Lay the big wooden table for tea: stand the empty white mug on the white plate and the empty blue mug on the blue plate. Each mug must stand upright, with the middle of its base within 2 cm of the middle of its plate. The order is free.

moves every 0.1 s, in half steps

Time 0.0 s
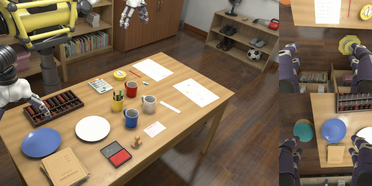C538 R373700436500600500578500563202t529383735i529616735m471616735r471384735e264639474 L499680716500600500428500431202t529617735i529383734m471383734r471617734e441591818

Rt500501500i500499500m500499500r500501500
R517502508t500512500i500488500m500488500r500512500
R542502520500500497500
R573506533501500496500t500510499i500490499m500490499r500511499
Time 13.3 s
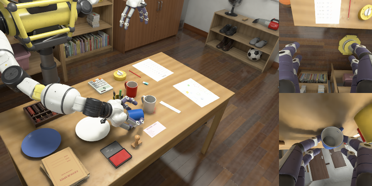C538 R509741498567558546464471589072t530475739i529572735m471581735r471464735e343691505 L499680716500600500428500431202t529617735i529383734m471383734r471617734e441592819

Rt500525490
Rt500525490
hold
hold
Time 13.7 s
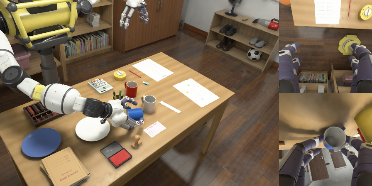C538 R509741498567558546464471589072t530483736i529580734m471581735r471464735e343691505 L499680715500600500428500431202t529617735i529383734m471383734r471617734e441592819

hold
hold
hold
R500496500
hold
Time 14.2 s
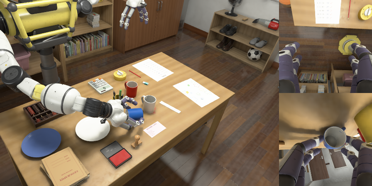C538 R509741498567558546464471589072t530483736i529580734m471581735r471464735e343691505 L499680715500600500428500431202t529617735i529383734m471383734r471617734e441592819

hold
hold
R500490500
R499478499
R497464497
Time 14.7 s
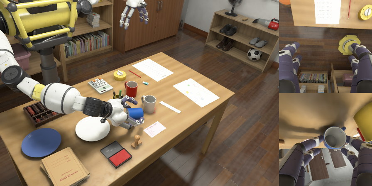C538 R509739498567558546464471589072t530483736i529580734m471581735r471464735e343690504 L499680715500600500428500431202t529617735i529383734m471383734r471617734e441592819

R491452495500500503500
R467438483495496511500
R440432468489492523500
R418436456485490530500
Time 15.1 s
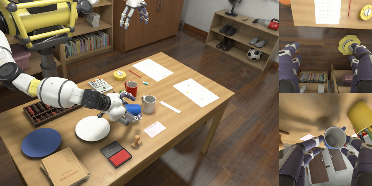C538 R502728495562564544465472589072t530483736i529580734m471581735r471464735e340681500 L499680715500600500428500431202t529617735i529383734m471383734r471617734e441592819

R412454453484490534500
R406470451483490536500
R402478452483490536500
R399484452483490536500
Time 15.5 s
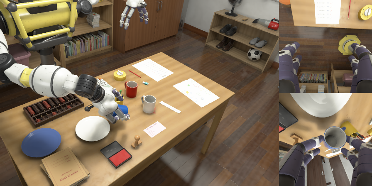C538 R483722485544582538466476591072t530483736i529580734m471581735r471464735e337667496 L499680716500600500428500431202t529617735i529383734m471383734r471617734e441592819

R402490455484490537500
R402494458484488537500
R404494459484490537500
R401494457483490539500
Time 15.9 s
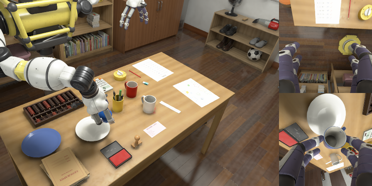C538 R462721475521593529465480591072t530483736i529580734m471581735r471464735e336657494 L499680716500600500428500431202t529617735i529383734m471383734r471617734e441592819

R402496458483490539500
R401496457481490537500
R401498457483492536500
R401498457484492537500
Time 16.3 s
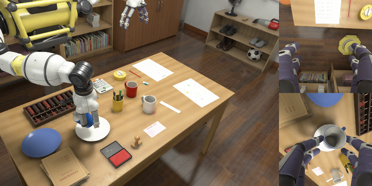C538 R441721466498599517464484592072t530483736i529581734m471581735r471464735e334651494 L499680715500600500428500431202t529617735i529383734m471383734r471617734e441592819

R401502457483490539500
R404506459483490539500
R402510458483492539500e502482504
R402516458483492539500e497464506
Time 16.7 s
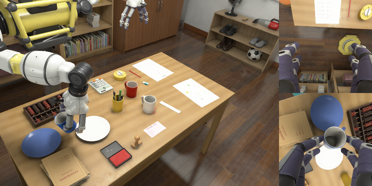C538 R421722456474597503462486591072t530483736i529581734m471581735r471464735e331647492 L499680716500600500428500431202t529617735i529383734m471383734r471617734e441592819

R402522458483492539500e497450509
R404528459481492537500e500464506
R410536462483492536500e501494501
R430544470487492532500e509516503
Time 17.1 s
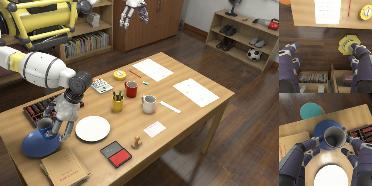C538 R400728447452587489459489591072t530483736i529581734m471581735r471464735e329641492 L499680716500600500428500431202t529617735i529383734m471383734r471617734e441592819

R454542479491496524500e516524507
R477526492493498516500e517518508
Re510504507
hold
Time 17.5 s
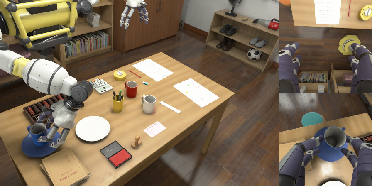C538 R394734444443581483459489590072t529483736i529581734m471581735r471464735e331644493 L499680715500600500428500431202t529617735i529383734m471383734r471617734e441592819

hold
hold
hold
R500500500
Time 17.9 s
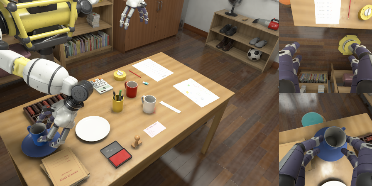C538 R394733444443580483459489590072t529483736i529581734m471581735r471464735e331643493 L499680715500600500428500431202t529617735i529383734m471383734r471617734e441591819

R500502500
hold
hold
hold
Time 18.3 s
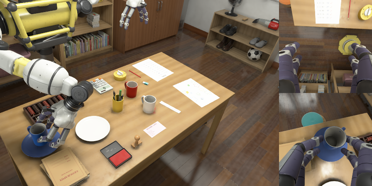C538 R394734444443580483459489590072t529483736i529581734m471581735r471464735e331644493 L499680716500600500428500431202t529617735i529383734m471383734r471617734e441591819

hold
R500500500
R500506500
R499510501
R500512500
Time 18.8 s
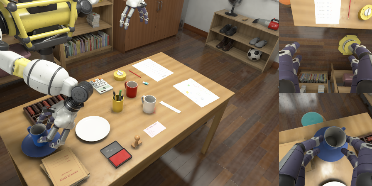C538 R394735444443580484459489590072t529483736i529581734m471581735r471464735e331644493 L499680715500600500428500431202t529617735i529383734m471383734r471617734e441591819

R500510500
R500508500
R501510501
R500510500
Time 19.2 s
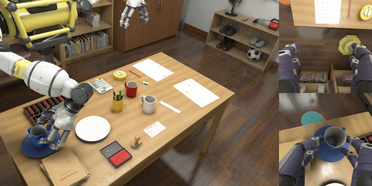C538 R393738444443580484459489590072t529483736i529581734m471581735r471464735e331646493 L499680715500600500428500431202t529617735i529383734m471383734r471617734e441591819

R500510500
R500510500
R501510501
R501510501
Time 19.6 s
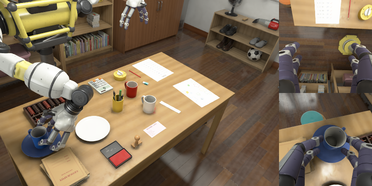C538 R394740444443580484459489590072t529483736i529581734m471581735r471464735e332647493 L499680715500600500428500431202t529617735i529383734m471383734r471617734e441591819

R500510500
R500512500
R500496500
R500496500
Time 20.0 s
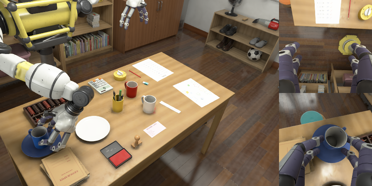C538 R394741444442580484459489590072t530485735i529582734m471581735r471464735e333648493 L499680716500600500428500431202t529617735i529383734m471383734r471617734e441591819

hold
hold
hold
hold
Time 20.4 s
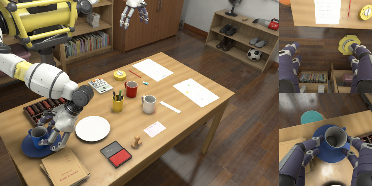C538 R394741444443580483459489590072t530485735i529582734m471581735r471464735e332648493 L499680715500600500428500431202t529617735i529383734m471383734r471617734e441591819

Rt500492498i500511500
Ri500514499
R500498500t500492497i500515498
R500500500t500490499i500510499
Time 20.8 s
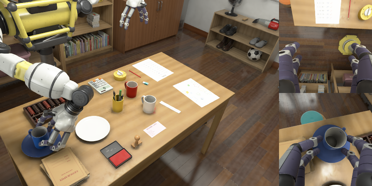C538 R394740444443580484459489590093t529477732i529596733m471581735r471464735e332647493 L499680716500600500428500431202t529617735i529383734m471383734r471617734e441591819

Rt500485501i500501501
Ri500497502
Rt500493502i500495501
Rt500499501
hold
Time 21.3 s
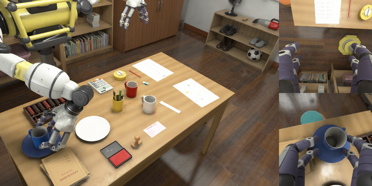C538 R394740444443580484459489590104t530464735i529593734m471581735r471464735e332648493 L499680716500600500428500431202t529617735i529383734m471383734r471617734e441591819

hold
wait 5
Le507510504
Le520530511
Le529546516
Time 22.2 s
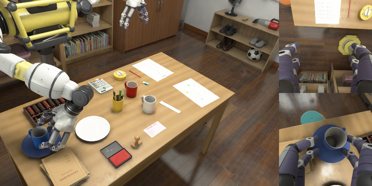C538 R393740444443580484459489590104t529464735i529593734m471581735r471464735e332647493 L499679715500600499428500431202t529617735i529383734m471383734r471617734e443594820

R501500501 Le533552514
Le536554512
Le536552509
Le536550506
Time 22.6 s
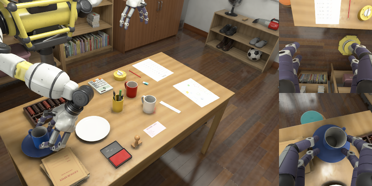C538 R394740444443580484459489590104t530464735i529593734m471581735r471464735e332648493 L499679716500600499428500431202t529617735i529383734m471383734r471617734e449605823

Le537552504
Le538554503
Le535550500
Le537550499
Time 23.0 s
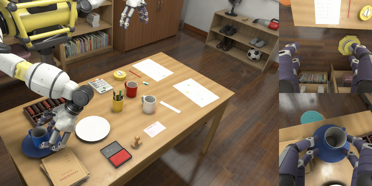C538 R394740444443580484459489590104t530464735i529593734m471581735r471464735e332648493 L499679716500600499428499431202t529617735i529383734m471383734r471617734e456616824

Le535550497
Le535548495
R500500500 Le535552495
Le532544492
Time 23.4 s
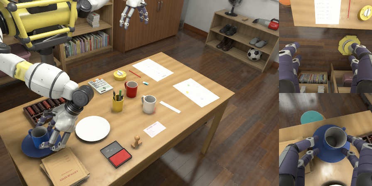C538 R394740444443580484459489590104t530464735i529593734m471581735r471464735e332648493 L499679715500600499428499431202t529617735i529383734m471383734r471617734e462626824

Le532546492
Le531544490
Le529542489
Le528536488
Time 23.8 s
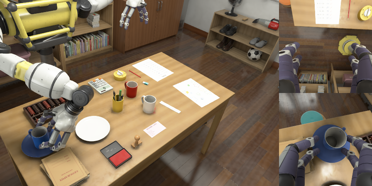C538 R394740444443580484459489590104t530464735i529593734m471581735r471464735e332648493 L499679716500600499428499431202t529617735i529383734m471383734r471617734e467634823

Le527538489
Le525534488
Le524536489
Le522530488
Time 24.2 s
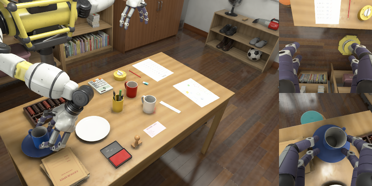C538 R394740444443580484459489590104t530464735i529593734m471581735r471464735e332648493 L499679715500600499428499431202t529617735i529383734m471383734r471617734e471641821

Le519524488
Lt500499500i500501500m500501500r500499500e519524488
R500492500 L502504483t500488500i500512500m500512500r500488500
R500476500 L507508454499500501500i500512500m500512500r500488500
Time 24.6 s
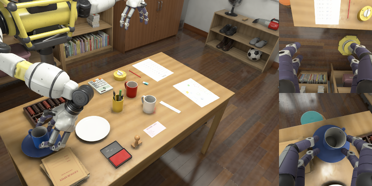C538 R394739444443580483459489590104t529464735i529593734m471581735r471464735e332647493 L499680713500600499428499431193t529609735i529391735m471391735r471609735e475646819

R500452500499500499500 L513516425497500500500t500490500i500511500m500511500r500489500
R500430500 L518520402496500499500t500494500i500511500m500511500r500489500
R500416500501500496500e490434505 L519520395494500500500t500495500i500511500m500511500r500489500
R499412499504500493500e480428503 L518522390494502500500t500494500i500511500m500511500r500489500
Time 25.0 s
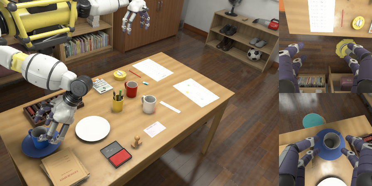C538 R394725444444581483458490590104t529464735i529593734m471581735r471464735e330639493 L503683693500600496428497431170t529600735i529405735m471405735r471595735e492655802

R489412500505500486500e449430488 L518522390493502499500t500493500i500511500m500511500r500489500e570548399
R473420505508502477500 L518522390493502499500t500492500i500511500m500511500r500489500e558534409
R455432504509502473500 L516518389491500497500t500492500i500511500m500511500r500489500e547516418
R446446505509502473500 L518518390491500497500t500492500i500511500m500511500r500489500e537500431
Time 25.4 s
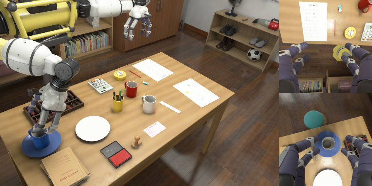C538 R388710445457589486456493590104t529464735i529593734m471581735r471464735e314625488 L507688670500600492428494431146t529590735i529418735m471418735r471582735e505663782

R448462506511502477500 L520520390491500497500t500491500i500512500m500512500r500489500e534498425
R456478506509502481500 L519520392491500497500t500491500i500512500m500512500r500488500e530502430
R473490502508502488500 L520522390490500499500t500491500i500512500m500512500r500488500
L520522393489500498500t500491500i500505500m500505500r500495500
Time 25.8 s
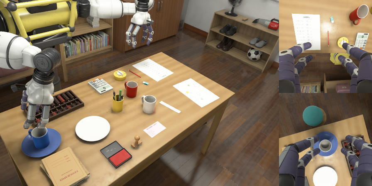C538 R381705446468594489456495590104t529464735i529593734m471581735r471464735e294620482 L511692648499599488428491431120t529578735i529433735m471433735r471568735e513664764

R497502500 L522522392t500490500i500504500m500504500r500496500
L520522393490500496500t500490500
L518520390490500496500t500502500i500501500m500501500r500499500
R499500499500500500500 L519520395490500496500t500495499i500512499m500512499r500488499
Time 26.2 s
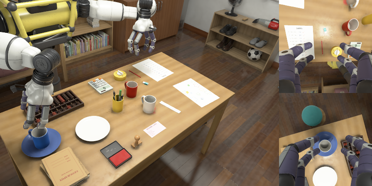C538 R381705446467594491456494590104t529464735i529593734m471581735r471464735e294621482 L515696625499599484428489432112t529571735i529435735m471435735r471566735e518668745

L522520392489500498500t500496500i500501500m500501500r500499500e509510432
L522522392489500498500t500491499i500509499m500509499r500491499
L520520393490500496500t500498500i500495500m500495500r500505500
L520520393490500496500
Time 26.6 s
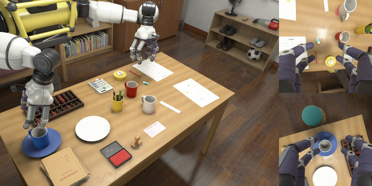C538 R381705446467594490456494590104t529464735i529593734m471581735r471464735e294621482 L519700605499598480428486433097t529564734i529441734m471441734r471559734e519670727

L522520392489500495500
L522522392487500496500
L520522393487500496500
L522522392489498498500
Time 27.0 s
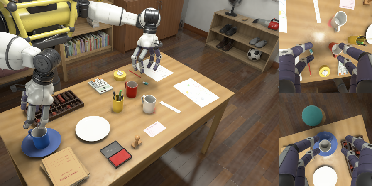C538 R381705446467594490456494590104t529464735i529593734m471581735r471464735e294621482 L523705580499597475427482434104t529565734i529436734m471436734r471564734e519673710

L523520393490498496500
L523520390489498495500
L522520392489498495500
L522518392489500495500e485490434
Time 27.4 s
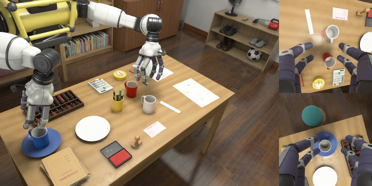C538 R381705446467594490456494590104t529464735i529593734m471581735r471464735e294621482 L527709557499596471428479434104t529565734i529436734m471436734r471564734e516673692

R500500500 L525518392489500495500
L526520393489498495500
L521526407489498495500
L516530433
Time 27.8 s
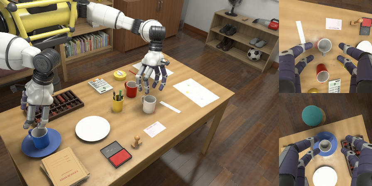C538 R381706446467594490456494590104t529464735i529593734m471581735r471464735e294621482 L531714536499595468427477435104t529565734i529436734m471436734r471564734e510671675

L513524463491498495500
hold
hold
L504498504
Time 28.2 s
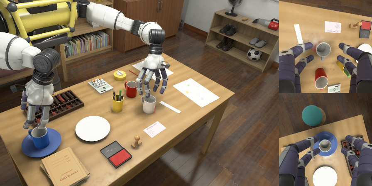C538 R381705446467594490456494590104t529464735i529593734m471581735r471464735e294621482 L532716533501594465427477435104t529565734i529436734m471436734r471564734e509672673

hold
hold
hold
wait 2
L501506499t500499500i500501500m500501500r500499500
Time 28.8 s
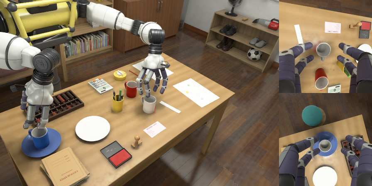C538 R381705446468594490456494590104t530464735i529593734m471581735r471464735e294621482 L532716533501593464427476436104t529565734i529436734m471436734r471564734e510673674

L499526501t500495500i500505500m500505500r500495500
L497552503
L497576503t500495500i500505500m500505500r500495500
L500584500t500495500i500505500m500505500r500495500
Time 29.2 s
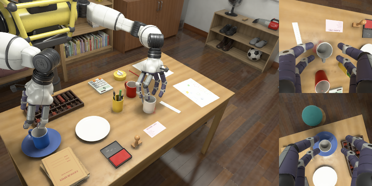C538 R381705446468594490456494590104t530464735i529593734m471581735r471464735e294621482 L532725533501594465427477435094t529560734i529440734m471440734r471560734e510677675

L500570500t500495500i500505500m500505500r500495500
L500550500t500495500i500505500m500505500r500495500
L499530501t500495500i500505500m500505500r500495500
L499522501t500495500i500505500m500505500r500495500
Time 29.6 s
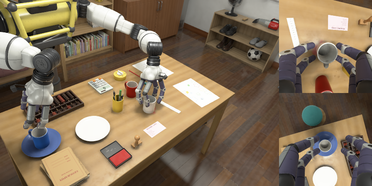C538 R381705446468594490456494590104t530464735i529593734m471581735r471464735e294621482 L532737533501593464427476436083t529554735i529446734m471446734r471554734e509683676

L500512500t500495500i500505500m500505500r500495500
L500506500t500495500i500505500m500505500r500495500
L500504500t500499500i500505500m500505500r500495500
Lt500501500i500505500m500505500r500495500
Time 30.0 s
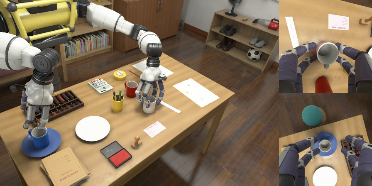C538 R381705446468594490456494590104t530464735i529593734m471581735r471464735e294621482 L531739533501593464427476436072t529549735i529452734m471452734r471548734e509684677

L501504501i500505500m500505500r500495500
L500504500i500505500m500505500r500495500
Li500505500m500505500r500495500
L500504500i500505500m500505500r500495500
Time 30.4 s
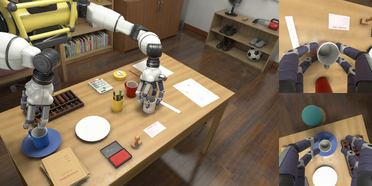C538 R381705446467594490456494590104t530464735i529593734m471581735r471464735e294621482 L532739533501593464427476436067t529551735i529458734m471458734r471543734e509684677

Li500505500m500505500r500500501
Li500505500m500499500r500501500
Lt500495499i500506499m500506499r500493498
Lt500485497i500518495m500519495r500477494
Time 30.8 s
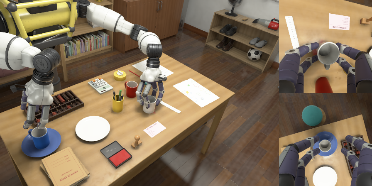C538 R381705446468594490456494590104t529464735i529593734m471581735r471464735e294621482 L532740533501593464427476436062t529550734i529462735m471461734r471542734e509684677

Lt500475494i500531489m500533489r500465489
L500500500t500475493i500535487m500535487r500463487
L499486499i500536487m500535487
L496460493i500536486r500466488
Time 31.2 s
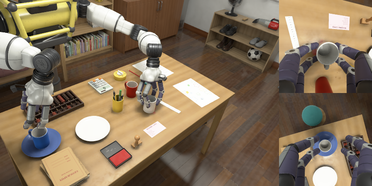C538 R381705446467594490456494590104t529464735i529593734m471581735r471464735e294621482 L531738533501593464427476435058t530545733i529462734m471463734r471538734e509684677

L482438475r500467488
L462430450
L444442431
L435458417503500500500
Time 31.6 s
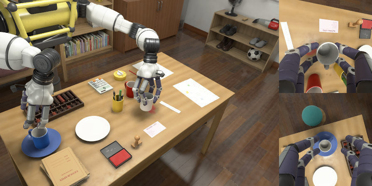C538 R381705446467594490456494590104t530464735i529593734m471581735r471464735e294621482 L523726522501593464427476436058t530545733i529462734m471463734r471537734e506677668

L431476419
L427486418
L424496418
L424498420500500497500
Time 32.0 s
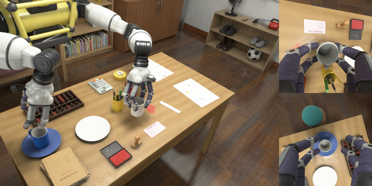C538 R381705446467594491456494590104t530464735i529593734m471581735r471464735e294621482 L509724505500594466428477435058t530545733i529462734m471463734r471538734e497672650

L420500425e447494431
L415500426e445498435
L413502429
L410502435
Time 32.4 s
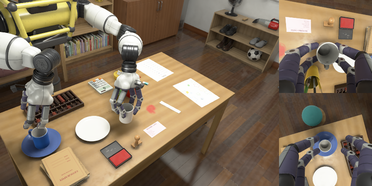C538 R381705446467594491456494590104t529464735i529593734m471581735r471464735e294621482 L491725491501594467427478435058t530545733i529462734m471463734r471537734e485670635

L405500444499500499500
L402500455
L398502465499500499500
L392508475500500500500
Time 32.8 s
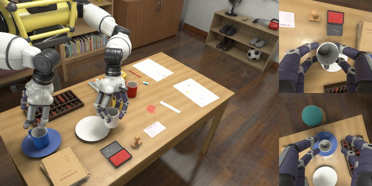C538 R381705446467594490456494590104t529464735i529593734m471581735r471464735e294621482 L471726482501594467428478435058t530545733i529462734m471463734r471537734e475669625

L392512487
L392518495
L409526500e483528489
L434532504501502501500e486530495
